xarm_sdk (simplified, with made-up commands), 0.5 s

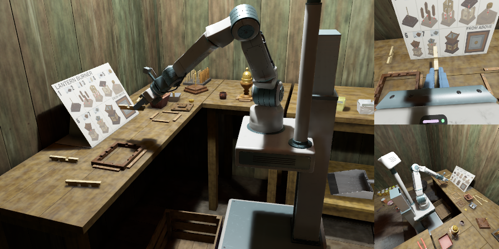R 600 138 153, 77 -8 -63, -11 -99 0, 10. Base. Camera 39 1432 637, 24 -89 -38, -97 -24 -4
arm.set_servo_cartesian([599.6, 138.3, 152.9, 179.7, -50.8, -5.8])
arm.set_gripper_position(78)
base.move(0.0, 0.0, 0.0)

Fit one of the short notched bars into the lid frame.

arm.set_servo_cartesian([586.0, 278.9, 119.2, 179.8, -50.8, -5.9])
arm.set_gripper_position(0)
base.move(0.1, 0.0, 0.0)
